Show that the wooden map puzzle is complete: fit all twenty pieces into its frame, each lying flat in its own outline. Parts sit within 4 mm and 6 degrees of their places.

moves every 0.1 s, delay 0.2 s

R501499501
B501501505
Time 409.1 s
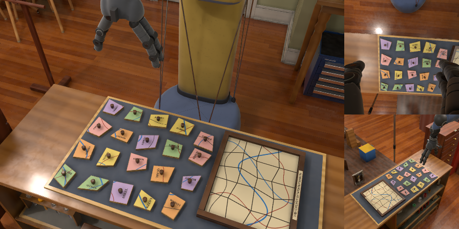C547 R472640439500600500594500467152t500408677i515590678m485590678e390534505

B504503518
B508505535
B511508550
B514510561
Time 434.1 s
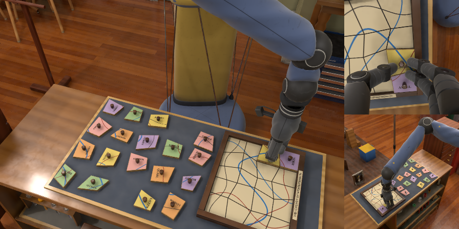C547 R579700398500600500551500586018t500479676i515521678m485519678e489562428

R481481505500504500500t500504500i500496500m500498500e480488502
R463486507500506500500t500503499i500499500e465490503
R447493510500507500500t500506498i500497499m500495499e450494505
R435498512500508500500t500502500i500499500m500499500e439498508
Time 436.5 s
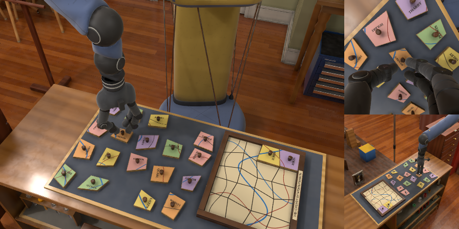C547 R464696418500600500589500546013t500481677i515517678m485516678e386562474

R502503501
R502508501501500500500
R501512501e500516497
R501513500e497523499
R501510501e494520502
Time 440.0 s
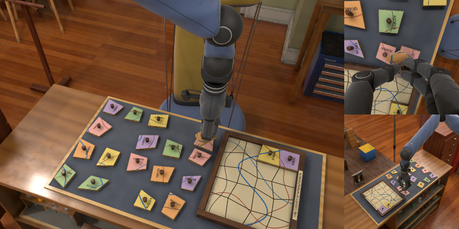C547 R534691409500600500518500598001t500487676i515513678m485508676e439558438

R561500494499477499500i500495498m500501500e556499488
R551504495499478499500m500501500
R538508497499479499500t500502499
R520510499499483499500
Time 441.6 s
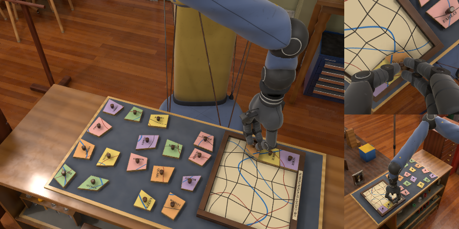C547 R567696404500600500462500593003t500486676i515513678m485510677e475559430

R501500502500506500500t500505498i500494498
R501501501t500504499
R501503501i500495498
R501505501t500503499
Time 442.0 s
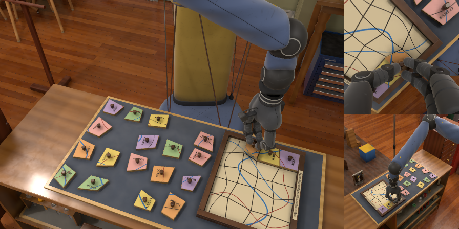C547 R567697405500600500469500595003t500486676i515513678m485510677e474560429

R503504502t500502499m500501500
R504502502i500496498
R503502502499499500500
R501502501t500501500i500497499
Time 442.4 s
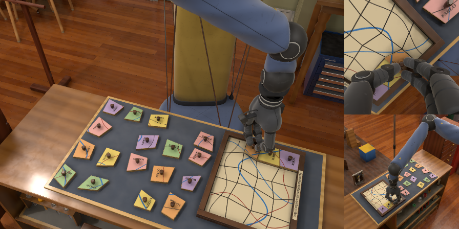C547 R568698405500600500469500595003t500486676i515513678m485510677e475562429

Ri500499500
Rt500499500i500501500
Rt500498500i500502500m500502500
Rt500496500i500503500m500504500
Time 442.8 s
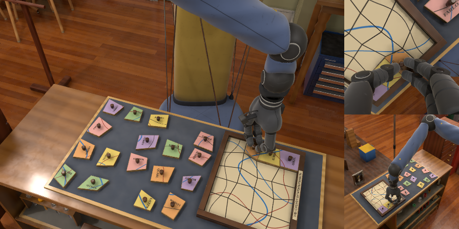C547 R568699405500600500469500595004t500485677i515513679m485511677e475562429

Rt500495500i500504500m500505500
Ri500505500m500506501
Rm500505501
Ri500502500
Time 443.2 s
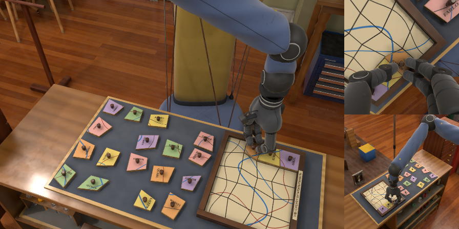C547 R568699405500600500469500595012t500481677i515517678m485514677e475562429

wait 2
R501494501m500501500
R499489502500501501500
R492483503500503500500
R482482505500506500500t500501500i500499500
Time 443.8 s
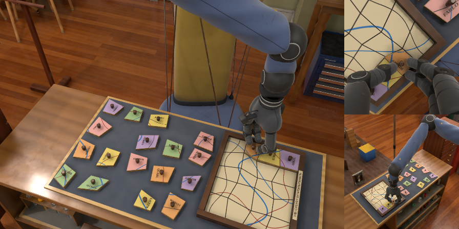C547 R568699405500600500469500595017t500480677i515519678m485518678e475562429

R465486508500511500500t500504499i500497499m500498500e466493506
R453494511501515500500t500502500i500498500e456497508
R447498513501516500500t500503499i500497499e450502510
R447499513500517500500t500499500i500499500e450504512
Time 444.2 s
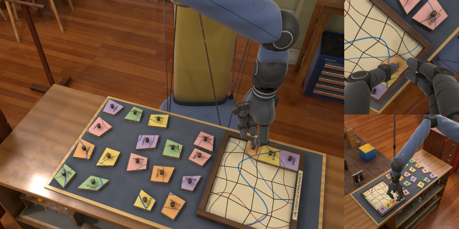C547 R560693407500600499477501597016t500481677i515519678m485519678e466558431

R454501511500517501500e455504512
R464504509501516501500
R478506506501512501500
R488506504500509500500
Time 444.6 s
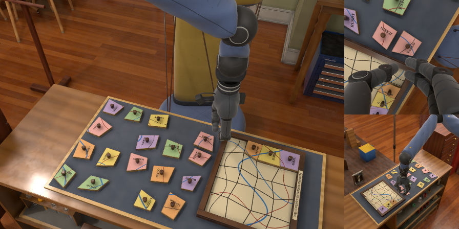C547 R538693412501600499502501600013t500482676i515517678m485517678e445558436

R496504502
hold
R501499501500500501500
hold
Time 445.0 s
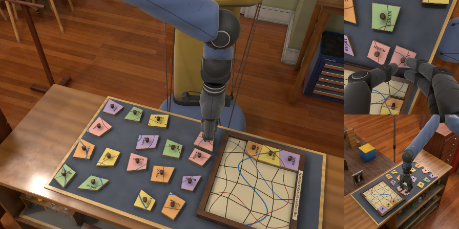C547 R531696413501600500515500599013t500481676i515517678m485517678e438561438

R501500501
R502504501
R502510501501500501500
R502513501
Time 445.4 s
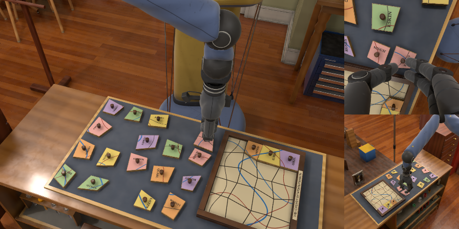C547 R531696413500600500516500599013t500481676i515517678m485517678e439561438

R502513501
R501510501
R500506501t500503500i500496500m500496500
R500502501t500504500i500495500
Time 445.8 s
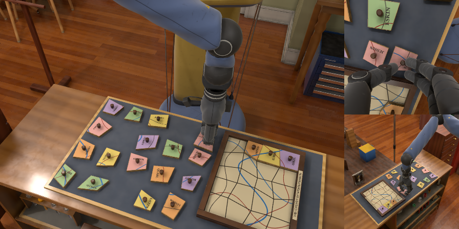C547 R532701413499600501516499599013t500481676i515517678m485517678e441564436

Ri500496500m500496500
Rt500500499i500499499m500500499
Rt500503498i500497498m500498499
Rt500506497i500494497m500496498
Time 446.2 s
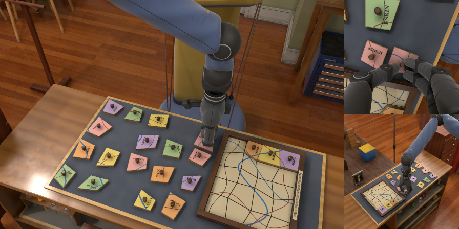C547 R532703413499600501516499599007t500484676i515514678m485514678e441566436

Rt500507497m500495498
Rt500505499m500497499
Rt500501500i500497499m500501500
Rt500500501m500502501
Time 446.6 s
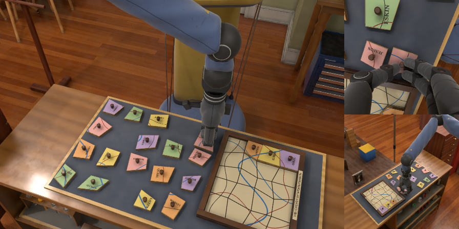C547 R532703413499600501516499599003t500486675i515513677m485510676e441566436

hold
Rt500501500
hold
R501498501
R501497501
